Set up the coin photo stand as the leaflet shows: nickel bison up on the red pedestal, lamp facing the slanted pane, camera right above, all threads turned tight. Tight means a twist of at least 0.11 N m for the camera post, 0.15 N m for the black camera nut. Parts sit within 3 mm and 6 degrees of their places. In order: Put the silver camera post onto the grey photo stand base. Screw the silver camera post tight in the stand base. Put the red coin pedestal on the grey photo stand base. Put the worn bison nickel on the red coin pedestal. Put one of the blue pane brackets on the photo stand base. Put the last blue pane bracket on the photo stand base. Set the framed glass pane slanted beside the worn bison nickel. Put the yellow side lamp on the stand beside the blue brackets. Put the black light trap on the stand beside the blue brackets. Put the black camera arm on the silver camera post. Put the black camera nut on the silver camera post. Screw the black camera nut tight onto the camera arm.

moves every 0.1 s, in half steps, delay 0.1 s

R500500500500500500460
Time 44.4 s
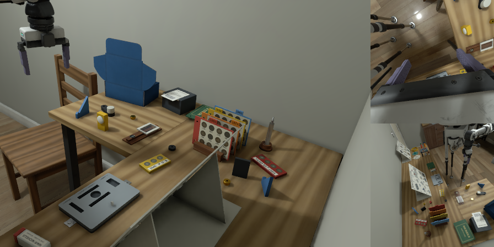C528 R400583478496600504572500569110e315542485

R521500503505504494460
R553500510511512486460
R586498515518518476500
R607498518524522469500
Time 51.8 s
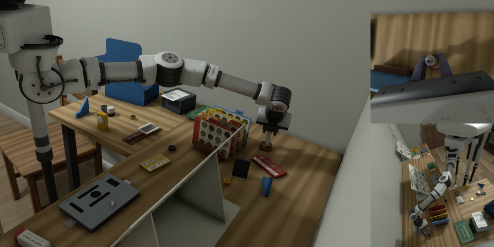C528 R594634501518581556595501469022e495574477

hold
hold
R500498500
R500486500
R502470500
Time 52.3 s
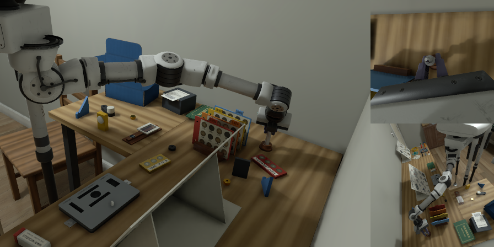C528 R594633501518581556595501469018e495573477

R500448500
R500438500
R500456500
R500482500
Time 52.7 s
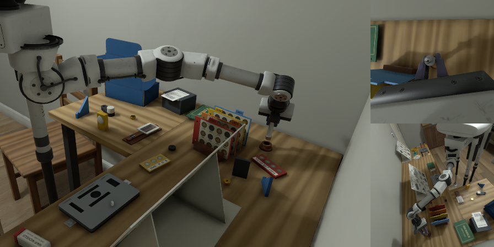C528 R594623501518581555595501469017e494568478

hold
hold
R490472486498506500500
R480446466494514497500
R464434439487524496500
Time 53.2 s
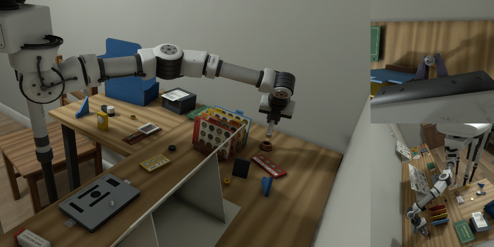C528 R594621500518582555594501467017e493566479

R451440414483532495500
R443444400483538493500
R440446396483540491500
R437446397481540491500
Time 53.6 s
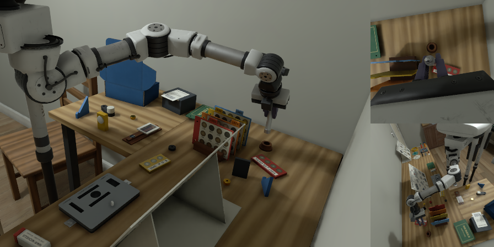C528 R585609484533585541585493448017e482554494

R438448395483540491500
R438448395486540489500
R438448395486540487500
R442450404488538486500
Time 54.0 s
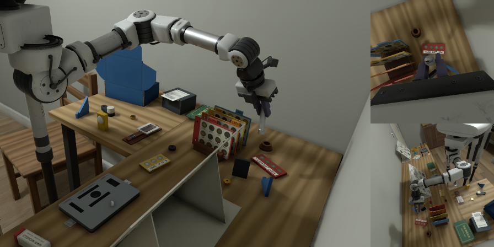C528 R572598463548585520566480428017e471547504

R450458416490532488500
R469476448493520493500
hold
R500500498
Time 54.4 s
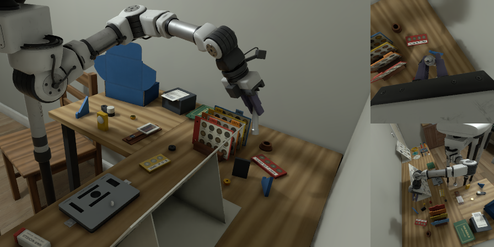C528 R562590446558582503547470417017e465546508

hold
B499499501
B491498509
B476495524
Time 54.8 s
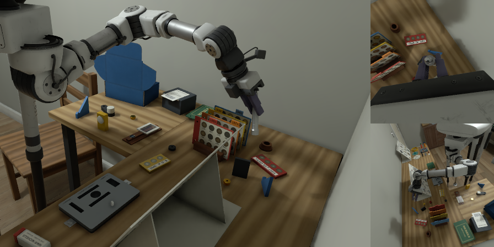C528 R562590446558582503547470417017e463546509

B461491539
B451487548
B449487550
B455488545
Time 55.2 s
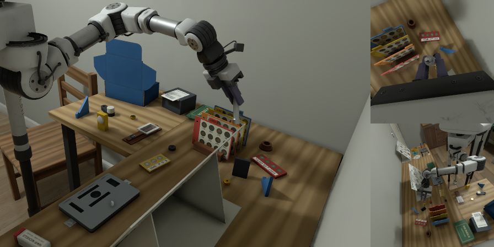C528 R544590467557582509556469423017e436546519

B468492533
B484496517
B490501511
B482505519
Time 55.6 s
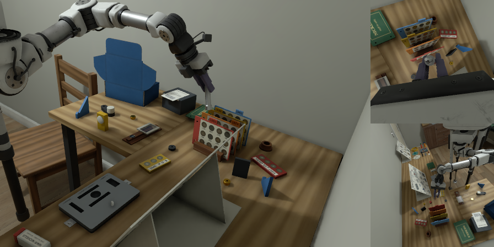C528 R529589480556581514562469428017e420546523

B465509535
R490490502 B452511547
B448511551
B453510546
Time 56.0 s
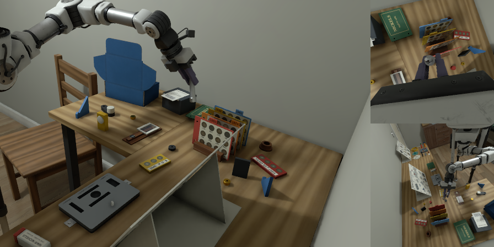C528 R512590500555582519568470434017e401546532

B465508535
B482504518
hold
hold
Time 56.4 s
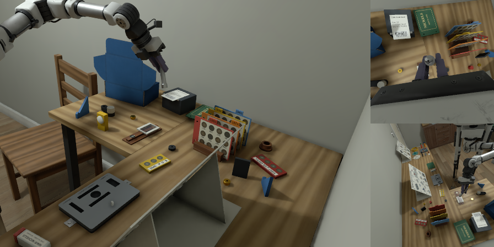C528 R488589520553581524575469441017e375546540

hold
hold
hold
hold
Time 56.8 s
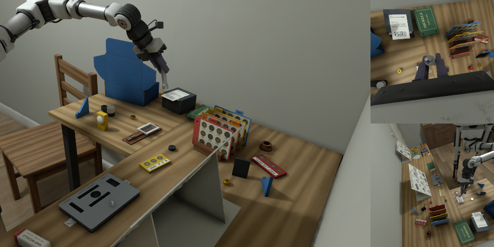C528 R490590519552582524575470441017e376546540

R491512459503508502500
R480520416505516503500
R475528387505524503500
R476532378500528504500
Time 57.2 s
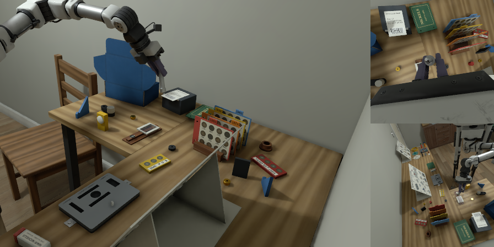C528 R487592508553582523571472435017e378545539

R474532377498530503500
R473532376501530503500
R473532376501530503500
R473532376501530503500
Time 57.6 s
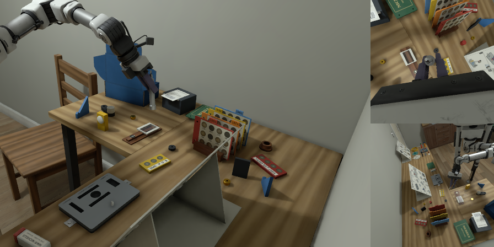C528 R483598486555583513558474423017e383546538

R474532377501530503500
R473530376502530501500
R473530376500530500500
R472532377499530502500
